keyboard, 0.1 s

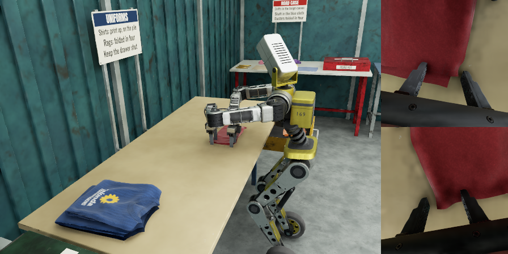R 216 787 1672, -2 100 4, 40 -3 92, 55. L 103 787 1722, 4 100 2, -39 3 -92, 60. Base. Camera 1620, -2 37 93, 100 5 0

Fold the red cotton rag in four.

L> x1
